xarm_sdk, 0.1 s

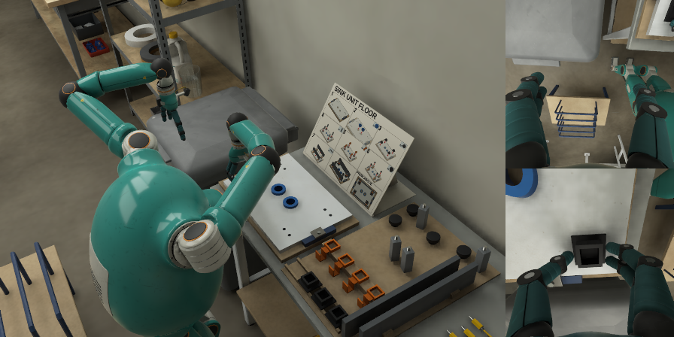R 366 229 919, -2 0 -100, -100 1 2, 47, tips 0 -33 146, 12 31 147, -12 32 147. L 221 454 1076, 0 0 -100, 0 -100 0, 126, tips 0 75 145, 12 -74 147, -12 -74 147. Base. Camera -206 -1105 2158, 32 70 -64, 87 -48 -9
right.set_servo_cartesian([366.2, 229.2, 919.3, 178.8, -0.2, -90.5])
right.set_gripper_position(319)
right.move_thumb(0.0, -32.9, 145.6)
right.move_index(11.5, 31.5, 147.0)
right.move_middle(-11.5, 31.5, 147.1)
left.set_servo_cartesian([221.0, 453.9, 1075.6, 180.0, 0.0, 0.0])
left.set_gripper_position(850)
left.move_thumb(0.0, 75.1, 145.4)
left.move_index(11.5, -74.1, 146.5)
left.move_middle(-11.5, -74.1, 146.5)
base.move(0.0, 0.0, 0.0)

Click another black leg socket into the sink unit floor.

right.set_servo_cartesian([366.1, 229.2, 922.2, 178.8, -0.2, -90.5])
right.set_gripper_position(321)
right.move_thumb(0.0, -32.4, 145.7)
right.move_index(11.5, 30.9, 147.0)
right.move_middle(-11.5, 30.9, 147.0)
base.move(0.0, -0.2, 0.0)
